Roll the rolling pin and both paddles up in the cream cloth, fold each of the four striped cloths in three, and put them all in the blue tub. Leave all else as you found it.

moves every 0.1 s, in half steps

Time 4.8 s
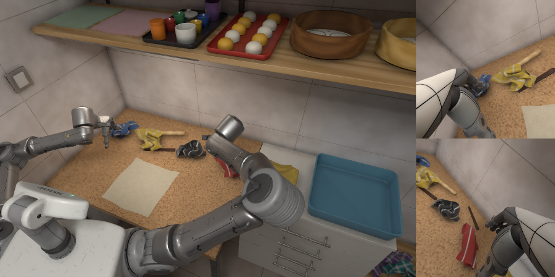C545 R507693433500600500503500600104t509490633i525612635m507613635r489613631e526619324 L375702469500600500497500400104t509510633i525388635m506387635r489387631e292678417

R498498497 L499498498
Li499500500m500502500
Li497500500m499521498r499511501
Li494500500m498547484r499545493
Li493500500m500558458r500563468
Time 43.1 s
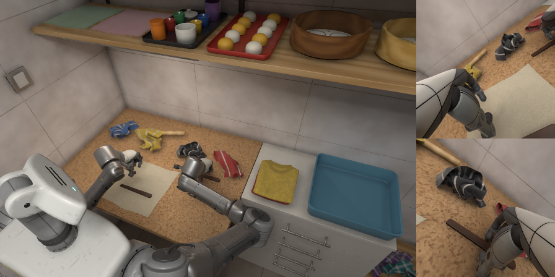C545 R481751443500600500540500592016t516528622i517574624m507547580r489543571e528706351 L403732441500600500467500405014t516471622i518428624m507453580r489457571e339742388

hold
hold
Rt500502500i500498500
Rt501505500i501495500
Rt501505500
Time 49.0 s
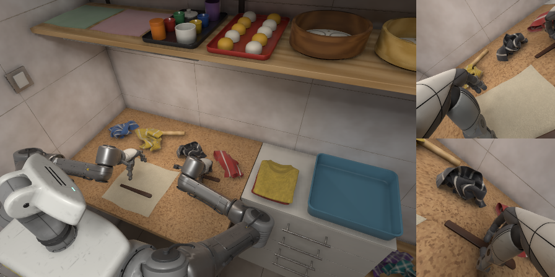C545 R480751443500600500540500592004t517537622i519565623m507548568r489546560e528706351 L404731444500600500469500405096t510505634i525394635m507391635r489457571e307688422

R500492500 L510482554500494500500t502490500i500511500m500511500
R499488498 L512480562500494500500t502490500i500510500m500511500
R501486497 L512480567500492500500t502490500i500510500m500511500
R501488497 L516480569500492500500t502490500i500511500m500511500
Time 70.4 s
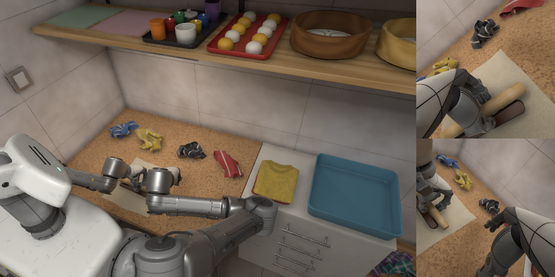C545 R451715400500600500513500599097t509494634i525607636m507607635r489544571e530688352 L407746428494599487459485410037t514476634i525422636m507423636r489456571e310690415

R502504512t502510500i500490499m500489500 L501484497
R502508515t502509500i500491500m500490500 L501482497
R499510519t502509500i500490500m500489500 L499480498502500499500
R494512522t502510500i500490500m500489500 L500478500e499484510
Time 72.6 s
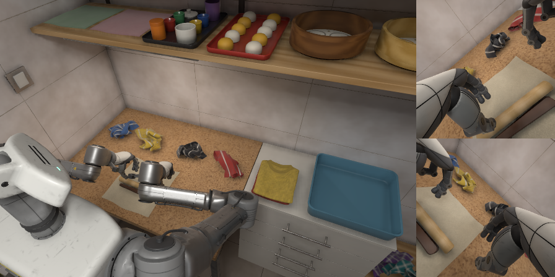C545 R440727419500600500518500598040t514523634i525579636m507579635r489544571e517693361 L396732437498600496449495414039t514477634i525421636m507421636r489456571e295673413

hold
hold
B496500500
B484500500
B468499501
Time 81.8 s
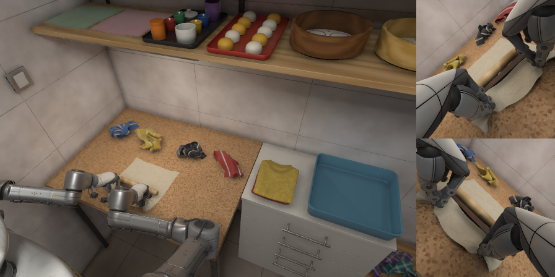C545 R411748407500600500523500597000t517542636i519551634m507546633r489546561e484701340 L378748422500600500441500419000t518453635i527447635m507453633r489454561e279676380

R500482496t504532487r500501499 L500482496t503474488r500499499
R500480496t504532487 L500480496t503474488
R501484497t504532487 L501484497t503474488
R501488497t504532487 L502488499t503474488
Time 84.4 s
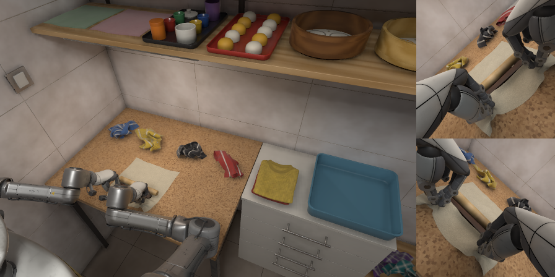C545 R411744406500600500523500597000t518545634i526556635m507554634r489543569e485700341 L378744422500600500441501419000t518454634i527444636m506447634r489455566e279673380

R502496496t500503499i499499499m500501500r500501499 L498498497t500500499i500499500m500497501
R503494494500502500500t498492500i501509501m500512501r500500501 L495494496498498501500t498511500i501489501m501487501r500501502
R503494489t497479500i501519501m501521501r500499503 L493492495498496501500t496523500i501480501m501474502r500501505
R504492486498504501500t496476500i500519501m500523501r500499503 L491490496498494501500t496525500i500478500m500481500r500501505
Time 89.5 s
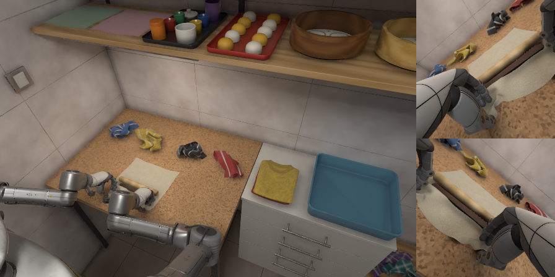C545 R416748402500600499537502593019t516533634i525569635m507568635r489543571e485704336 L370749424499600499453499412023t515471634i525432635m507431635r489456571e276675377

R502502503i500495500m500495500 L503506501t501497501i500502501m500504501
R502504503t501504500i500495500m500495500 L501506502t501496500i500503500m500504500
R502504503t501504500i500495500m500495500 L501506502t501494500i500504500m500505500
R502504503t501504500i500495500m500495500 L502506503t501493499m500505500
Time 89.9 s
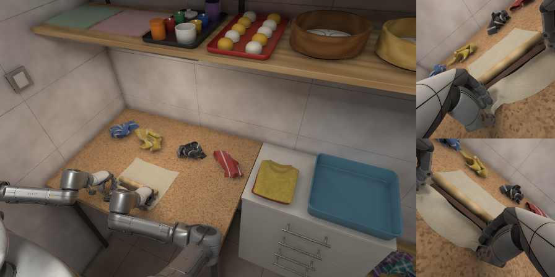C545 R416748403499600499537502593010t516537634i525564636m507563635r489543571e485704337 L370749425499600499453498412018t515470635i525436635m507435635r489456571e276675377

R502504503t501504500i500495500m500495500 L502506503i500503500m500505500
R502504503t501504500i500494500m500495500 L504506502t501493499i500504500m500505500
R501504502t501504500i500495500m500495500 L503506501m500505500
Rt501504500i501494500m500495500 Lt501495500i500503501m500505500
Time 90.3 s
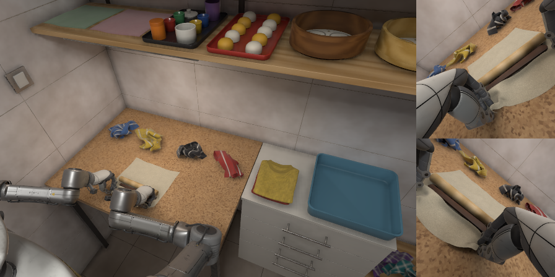C545 R417748404499600498537502593000t517542634i525557636m507556636r489543571e485704337 L371749426499600499453498412005t516463634i525442635m507442635r489456571e277675378

R501504497t501504500i501494499m500494500 Lt501495500i501503501m500502500
Rt501505500i500494499 Lt501495500i501503500m500499500
Rt501506499m500499499 Lt501495500i501500500
Rt501509497i498495498m499495497r500500499 Lt501495500i500499500
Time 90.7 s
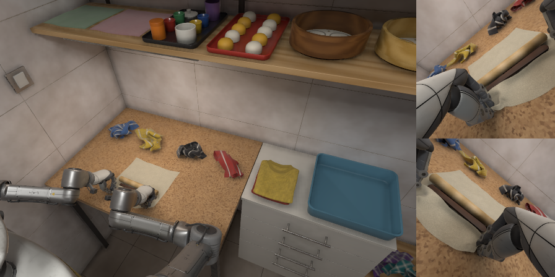C545 R417748404500600498537502593000t517542636i527554636m507555636r489543571e485703337 L371749426499600499454498411000t517459635i526443635m507442635r489456571e277675378

Rt502516495i497492497m499491496r500500497 Lt501494500
Rt502521492i496489496m499488495 Lt501493499
Rt502521492r500500497 Lt501495499i500501500
Rt503522492r500500497 Lt501490497i499506499m499504499r500500499
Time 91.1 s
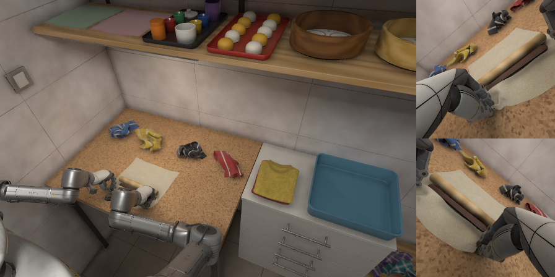C545 R417748404499600498537502593000t517542635i526554636m509552636r489544568e485704337 L371748426499600498453498412000t517457635i526442636m507441635r489456571e277675378

R499504498t503522492m497491495r500500497 Lt502484494i498509497m499507497r500500497
R499502498t503522492r500500497 L501506497t502479492i497510496m499508496
R501498497t503522492r500501497 L501502497t503478492i497510496m500506497r500500497
R502492496500498500500t502521492r500501497 L499496498t502479492r500500497
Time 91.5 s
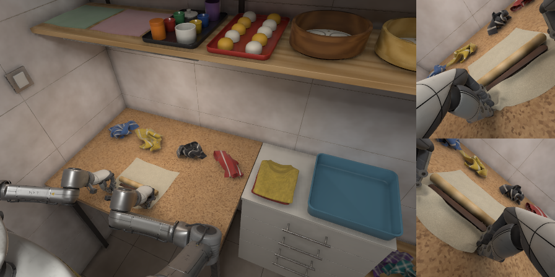C545 R417748404499600498537502593000t517542635i526554636m508552635r489544564e485704337 L371748426499600498453498412000t517457635i526443636m506448632r489456568e277675378

R503486498t502521492r500501497 L500490500t502479492r500500497
R504482500t502521492 L500484500t502480492r500500497
R506480499t502521492r500501498 L500480500t502481492r500499497
R506482499t502521492 L498480501t502481493r500499497
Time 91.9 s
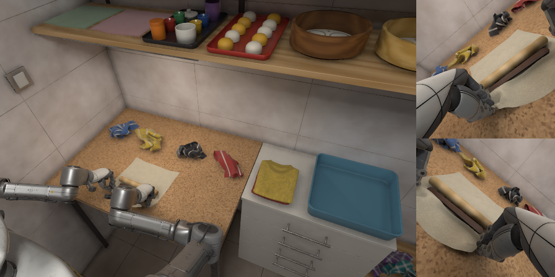C545 R418745404499600498536502593000t517542635i526554636m507552635r489545561e486703338 L370745427499600498453498412000t518455635i526441637m507448632r489456563e277673379

R507484501t502521492r500502499 L499482503t502481493r500499497
R509484504t502521492 L501482506t502481493r500499498
R510484506t502521492 L500482509t502481493
R512484509t502521492 L501484513t502481493r500498499
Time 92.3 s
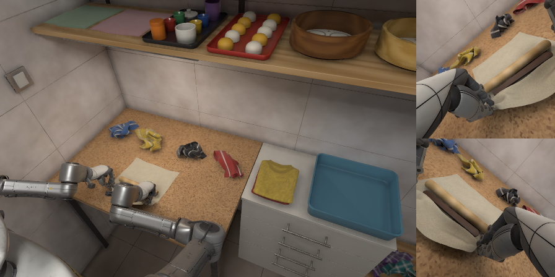C545 R420742405499600498536502593000t517542635i526554636m507552635r489547560e487701338 L370742428499600498453498412000t518454635i526441637m507448633r489455561e276671379

R511484512503500501500t502521492 L502486515502500499500t502481493i497513495
R511488512t502521492 L503488514t502481493
R513490511502500499500t502521492 L503490514502500499500t502481493
R514494513502500499500t502521492e507486508 L504492516t502481493
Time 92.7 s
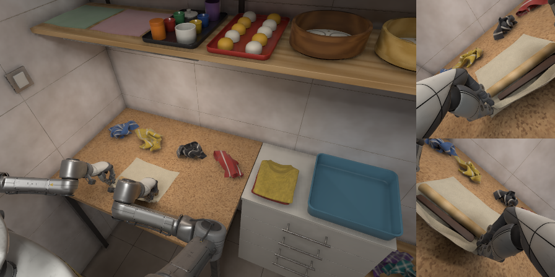C545 R422740409500600499536501593000t517542635i526554636m507551635r489547560e489700339 L371740432499600499453499411000t518454635i527441637m507448633r489453560e277669381

R512496514t502521492 L506494515t502481492
R511498515t502521492 L508496514t502481492
R508498514t502521492 L508498514t502481492
R510498513t502521492 L508498514502500499500t502481493
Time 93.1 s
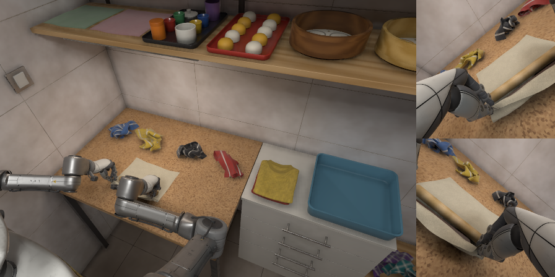C545 R424740412500600499536501593000t517542635i526554636m507551635r489547560e490698340 L372740436500600499453499411000t518454635i527441637m507448633r489453560e279670382

R511498515t502521492 L508500514t502481493
R511498515t502521492 L509500516t502481493
R509498516t502521492 L509500516t502482493
R509500516t502521492 L509498516t502482492
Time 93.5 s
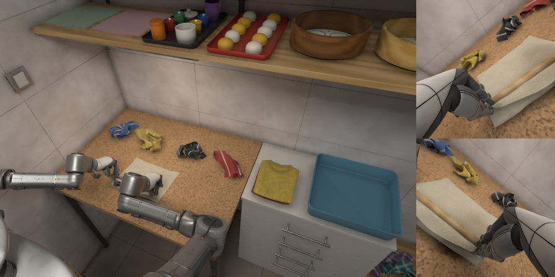C545 R426740415500600499536501593000t517542635i526554636m507551635r489547560e490697341 L374740439500600499453499411000t518454635i527441637m507448633r489453560e281671384

R508500514t502521492 L508498514t502482492
R508500509t502521492 L507498512t502482493
R507500508t502521492 L505500509t502481493
R505500504t502521492 L503500505t502481493
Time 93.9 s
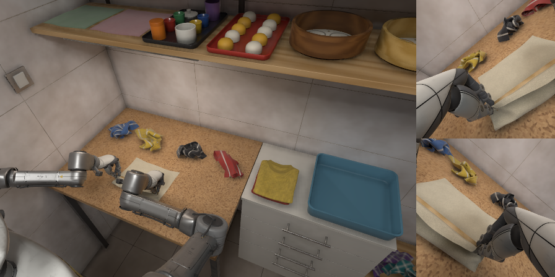C545 R427740418500600499536501593000t517542635i526554636m507551635r489547560e490696341 L375741442500600499453499411000t518454635i527441637m507448633r489453560e282671385

Rt502521492 L503498501t502482493
Rt502521492 Lt502482493
R501498497t502521492 Lt502482493
Rt502521492 Lt502482493
Rt502521492 Lt502482493
R502498499498500501500t502521492 L502498499498500501500t502482493
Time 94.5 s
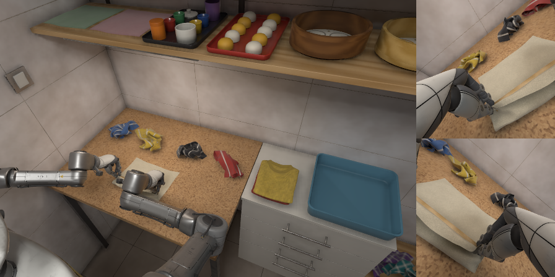C545 R427740418500600499536501593000t517542635i526554636m507551635r489547560e490696341 L375740443500600499453499411000t518454635i527441637m507448633r489453560e283672385

R503496501495500503500t502521492 L503496501495500503500t502482493
R504494502490500503500t502521492 L504494502490500506500t502482493
R505494504487500505500t502521492 L503494505486500508500t502482493
R506494506483500507500t502521492e495482516 L503494505483500510500t502482493e524476530
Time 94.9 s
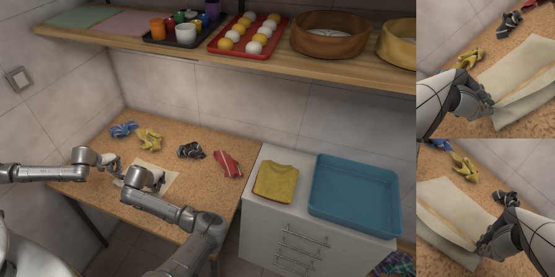C545 R428740419497600491536509593000t517542635i526554636m507552635r489547560e489695342 L375740443496600491454490412000t518454635i527441637m507448633r489453560e285669388

R506494506480502509500t502521492e494480517 L504494507481498511500t502482493
R507494505477502508500t502521492 L504492507481500511500t502482493
R507496505477500508500t502521492 L504494507479500512500t502482493
R506496506479500507500t502521492 L504494507479500512500t502482493
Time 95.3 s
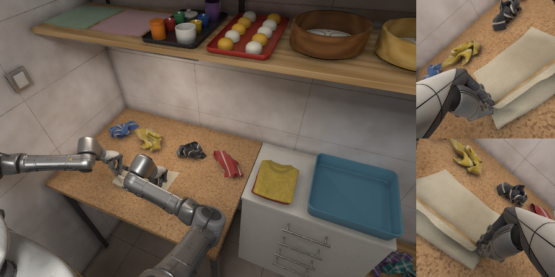C545 R429739420490597476536526590000t517543635i526554636m507552635r489547560e488691346 L376739445488596477456474414000t518454635i527441637m507448633r489453560e291665394

R506498506480500509500t502521492 L505496509479500512500t502482493
R507498508480500509500t502521492 L505496509481500511500t502482493
R507498508480500509500t502521492 L505496509481500511500t502482493
R507498508479500507500t502521492 L506498506479500512500t502482493
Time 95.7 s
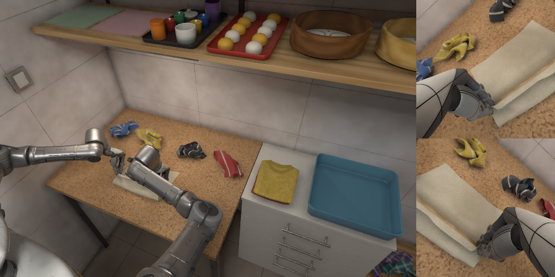C545 R429739422485592463534540585000t517543635i526554636m507552635r489547560e486688349 L376739446482592465458460419000t518454635i527441637m507448633r489453560e298663400

R506500506477500508500t502521492 L504500507479500512500t502482493
R507498508477500508500t502521492 L505500509479500512500t502482493
R507500508480500509500t502521493 L505500509481500511500t502482493
R506502506480500509500t502521493 L507502508481500511500t502482493
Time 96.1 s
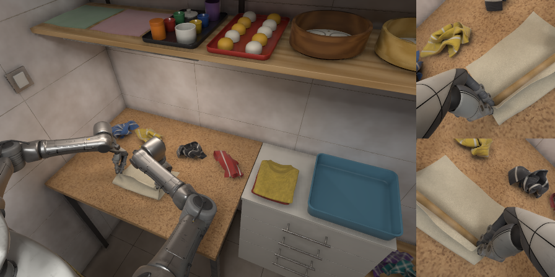C545 R430739423479582447531557576000t517543635i526554636m507552635r489547560e481685352 L377739448474582450462443427000t518454635i527441637m507448633r489453560e307663405

R506504506479500507500t502521492 L505502509481500511500t502482493
R507504508479500507500t502520492m498491495 L504504507479500512500t502482493
R507504508480500509500t502520492 L504506507479500512500t502482493
R506506506480500509500t502520492 L507506508481500511500t502482493
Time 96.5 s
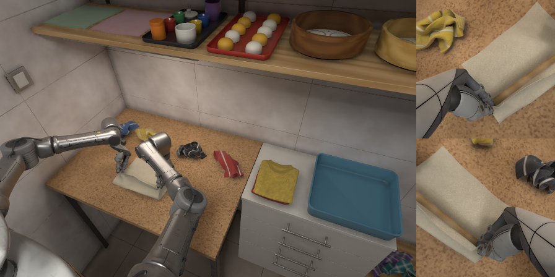C545 R431740425475573436527569568000t517543635i526554636m506551635r489547560e473680357 L377740449469573439467431436000t518454635i527441637m507448633r489453560e317664408

R506506506482500508500t502520492 L506504506483500510500t502482493
R504504502485500506500t502520493 L505502504486500508500t502482493
R503502501489500504500t502520493 L502502503491500508500t502482493
R502500499494500501500t502520493e453468518 L503502501494500506500t502482493
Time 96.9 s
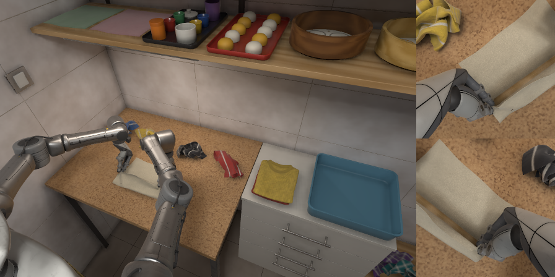C545 R431741426471562428523578558000t517544635i526555636m506550635r489547560e463674361 L378741450464563431472422444000t518454635i527441637m507448633r489453560e326666411

Rt502520493 Lt502482493
Rt502520492 Lt502482493
Rt502520492 L501496497t502482493
Rt502520492 Lt502482493
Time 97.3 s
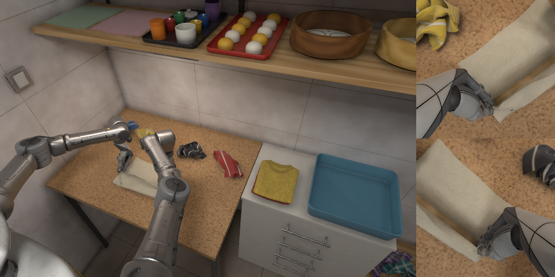C545 R432741426471562428524578558000t517544635i526555636m506550635r489547560e461672362 L378741450464562430472422445000t518454635i527441637m507448633r489453560e328666411

Rt502520493 Lt502482493
Rt502520493 Lt502482493
R501496490t502520493 Lt502482493
Rt502520492 Lt502482493
R503496489t502520492 Lt502482493
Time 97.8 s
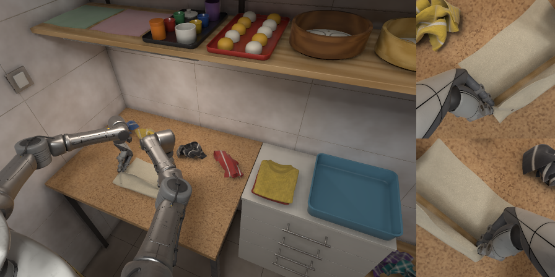C545 R432741426471563428524578558000t517544635i526555636m506550635r489547560e462673362 L378741451464562430472422444000t518454635i527441637m507448633r489453560e328666411

Rt502520492 Lt502482493
Rt502520492 Lt502482493
R500496496t502520493 Lt502482493
Rt502520493 Lt502482493
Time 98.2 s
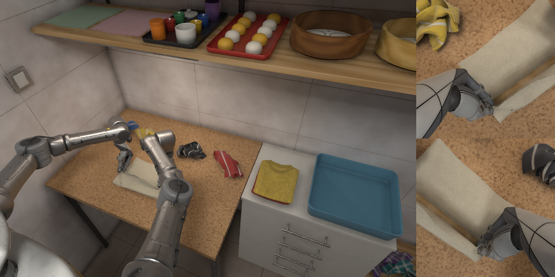C545 R432741426471563428524578558000t517544635i526555636m506550635r489547560e463673361 L378741451464562430472422444000t518454635i527441637m507448633r489453560e328666411

Rt502520493 L501498497t502482493
R502498496t502520492 L502498499502500499500t502482493
R504500500504500500500t502520492e494488506 L504500502503502498500t502482493
R503500501506500499500t502520492e502488503 L503500505505502497500t502482493
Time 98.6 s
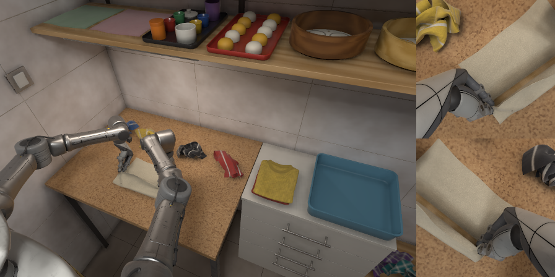C545 R432742426471563428524577559000t517544635i526555636m506550635r489547560e462672362 L378742451464563431471423444000t518454635i527441637m507448633r489453560e328666411

R505500502508500498500t502520492 L505500504507500496500t502482493
R505500502508500498500t502520492 L505500504507500496500t502482493
R505500502506500499500t502520492 L503500505507500496500t502482493
R504500502505500497500t502520492 L503500505507500496500t502482493
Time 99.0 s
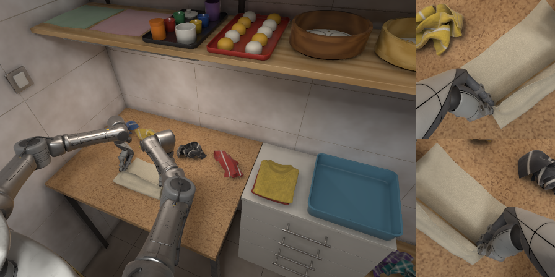C545 R433742428472567431525574562000t517544635i526555636m506550635r489547560e465672361 L379742453465567434469425441000t518453635i527441637m507448633r489453560e327666411

R504500502505500497500t502520492 L502500503505500497500t502482493
R502500499t502520492 L503500501503500498500t502482493
Rt502520492 L502498499t502482493
R502498495t502520492 Lt502482493
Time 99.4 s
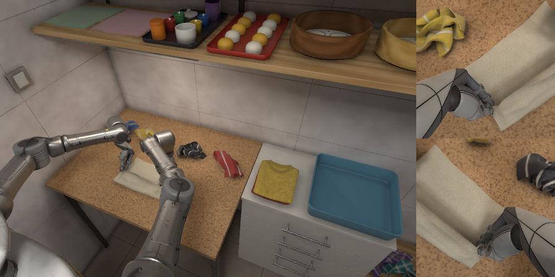C545 R433743429473569433526572564000t517544635i526555636m506550635r489547560e465672362 L379743454467569436468428439000t518453635i527441637m507448633r489453560e326667410

Rt502520492 Lt502482493
Rt502520492 Lt502482493
Rt502520492 Lt502482493
Rt502520492 Lt502482493
Rt501514495i498494498m500499498r500499502 Lt501488495i497509497m500499500r500501502
Rt499500498i500505500m501510500r500499505 Lt499503499i499498499m500490502r500501505
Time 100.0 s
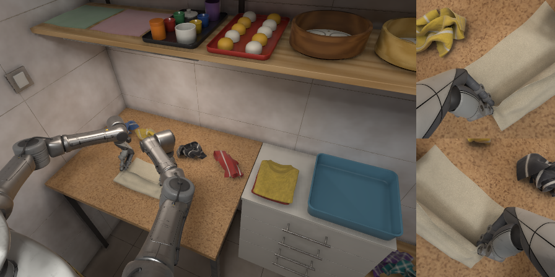C545 R433743429473569433526572564000t517543635i526555636m506550634r489547561e465672362 L379743454467569436468428439000t518453635i527441637m507447633r489453561e326667410

Rt498490500i500514500m501518501r500497509 Lt498513500i499489500m501484503r500504508
Rt498487499i500515499m501519501r500499507 Lt497516500i500486500m500485502r500502506
Ri499509498r500499505 Lt498513500i500491499r500501506
Rt499495500i500506499m500504500r500499503 Lt499505500i500498499r500500504
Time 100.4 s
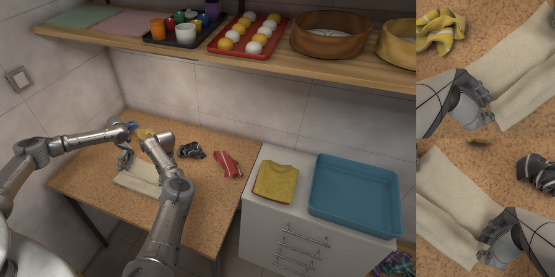C545 R433743429473569433526572564017t516534634i526567636m507568635r489544569e465672362 L379743454467569436468428439019t516466634i526430637m507432635r489456568e326667410

Ri500502500 Li500502499
Li500501500
hold
hold
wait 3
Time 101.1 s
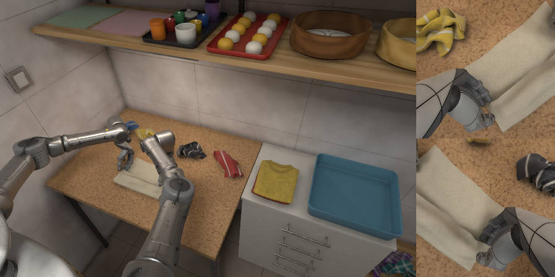C545 R433743429473569433526572564023t515531634i526570635m507570635r489543571e465672362 L379743454467569436468428439022t515469634i526430635m507430635r489457572e326667410

R506496499502500499500 L500498504
R513496502504500500500 L498498513502500499500
R519496505508500498500 L496496518505500497500
R524496505510500497500 L495494519510500497500
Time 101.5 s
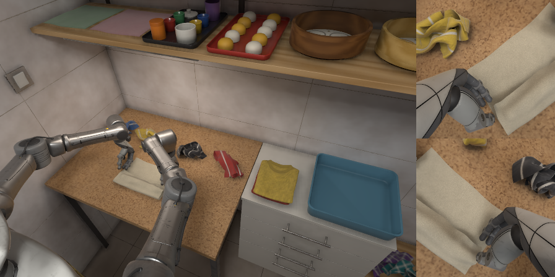C545 R436743431474572435526570567023t515531634i526570635m507570635r489543571e467672361 L379743457468571438467430437022t515469634i526430635m507430635r489457572e327667411

R523494503511500496500 L494492517513500495500
R520492498515500494500 L493490511515500494500e480492497
R514482492520498491500 L492482502519502489500e459486493
R508470486525496491500 L491470496523504487500
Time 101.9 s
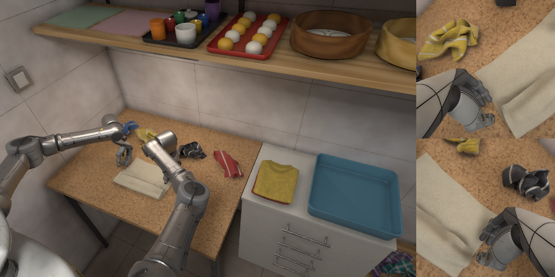C545 R439741432479580444529560575023t515531634i526570635m507570635r489543571e477674359 L377741460472580447462440430022t515469634i526430635m507430635r489457572e321664410

R504458482529494490500 L490460490528506484500
R498456480531492489500 L489456485530506483500
R493462479531492489500e551498480 L493460479530508483500
R485470478529492490500 L495470475527508482500
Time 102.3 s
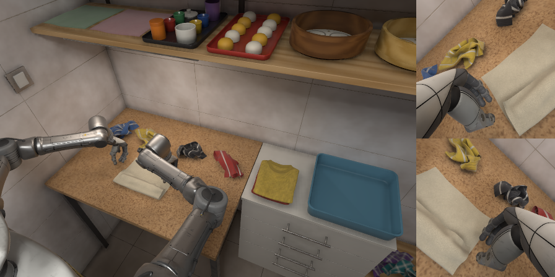C545 R439733429488592463529539587023t515531634i526570635m507570635r489543571e491675353 L376733458479592467452461421022t515469634i526430635m507430635r489457572e305660404

R478476473530492492500 L498476464525508483500
R469480469530492492500 L501480453525508483500
R462484466526492492500 L504484447522508483500
R459488468524492493500 L504488447521508484500
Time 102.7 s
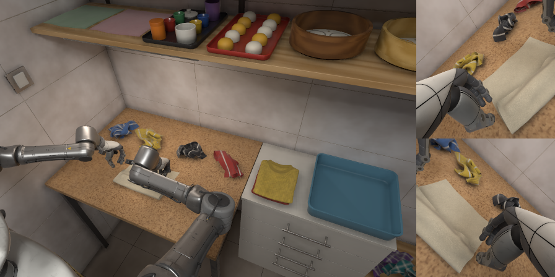C545 R432730424495598482525518595023t515531634i526570635m507570635r489543571e496678349 L377730450489598485444481419022t515469634i526430635m507430635r489457572e291659397

R464492472519492496500 L504492454516506488500
R472496479514494497500 L504494463511504491500
R486498487 L506498478506502494500
R496498493503500501500
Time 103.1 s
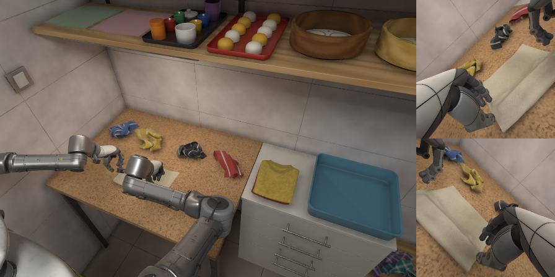C545 R428729421498600491523509597023t515531634i526570635m507570635r489543571e496681348 L378729444494600493441491420022t515469634i526430635m507430635r489457572e285661392

R501498497 L501500497
hold
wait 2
R500498500
hold
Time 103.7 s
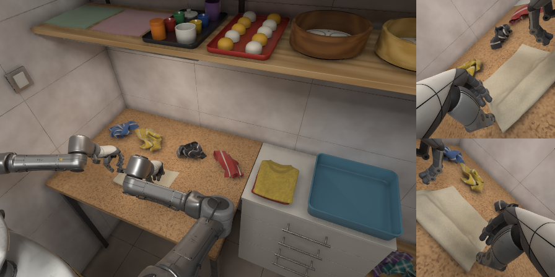C545 R427729421498600491523509597023t515531634i526570635m507570635r489543571e496681348 L377729444494600492441490420022t515469634i526430635m507430635r489457572e285661391

hold
hold
R500500500502498499500t499497500i500504500m500504500 L504500495500502500500t499503500i500497500m500497500
R497502502t499493500i500507500m500507500 L507502496t499507500i500493500m500493500
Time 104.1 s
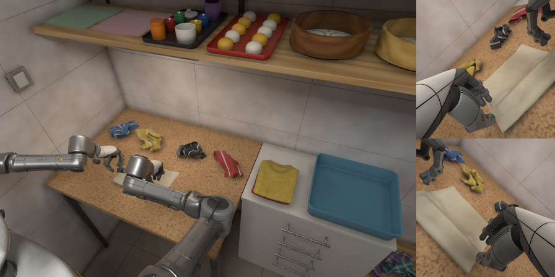C545 R427730422498600491522509597026t515530634i526572635m507572635r489543571e496681348 L378730444494600492441490420025t515470634i526429635m507428635r489457572e285661391

R493506504502496499500t498490500i500510500m500510500 L510504497502504499500t498510500i500490500m500490500
R490506503502494499500t498489499i500511500m500511500 L511506496502506499500t498511500i500489500m500489500
R491508505503494501500t498489499i500511500m500511500 L512508493502506499500t498511499i500489500m500489500
R491508505503494501500t498489500i500511500m500511500 L515508494502506499500t498511499i500489500m500489500
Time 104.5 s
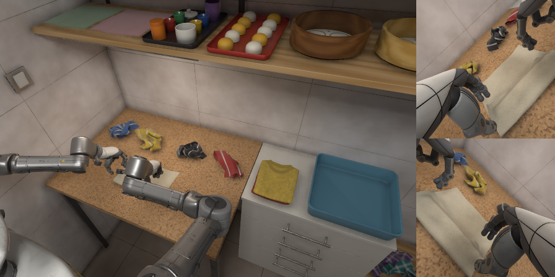C545 R425731423499600492518508598053t513516634i526585635m507586635r489543571e494681349 L380731444495600493438491422052t513483634i526415636m507415635r489457572e286662392

R491510505503494501500t498489500i500511500m500511500 L517508493503506498500t498511500i500489500m500489500
R490508506503494501500t498489500i500511500m500511500 L518508495503506498500t498511500i500489500m500489500
R490508506503494501500t498489500i500511500m500511500 L515508494502506499500t498511500i500489500m500489500
R488508507503494498500t499491500i500509500m500509500 L515508494501506497500t498510500i500491500m500490500
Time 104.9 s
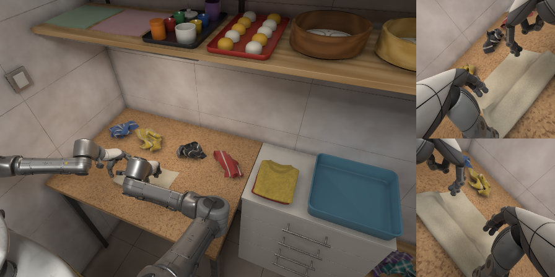C545 R423734425499600494514506599082t511502634i526600635m507600635r489543571e493682349 L383734443495600495434493425080t511497634i526400636m507401635r489457572e288665392

R490510506503492498500 L515508494501508497500t499506500i500494500m500494500
R490510506503492501500 L515510494503508498500
R490508506503494501500 L516508496503506498500
R490508506503494501500e490498506 L515508494502506499500
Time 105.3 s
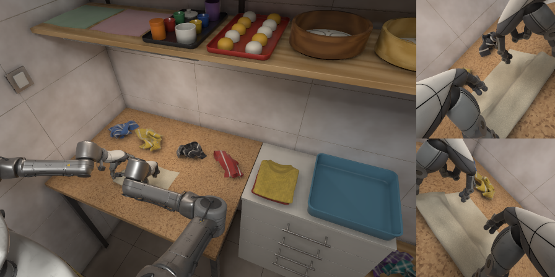C545 R421736427500600495509505599089t510499634i526603635m507603635r489543571e491683350 L386736443497600497431495428089t510501634i526396636m507396635r489457572e289667393

R490508506503494501500 L515508494502506499500
R491506505503494501500 L515508494502506499500
R492504502 L511506496502504499500
R497504502502498499500 L507502496
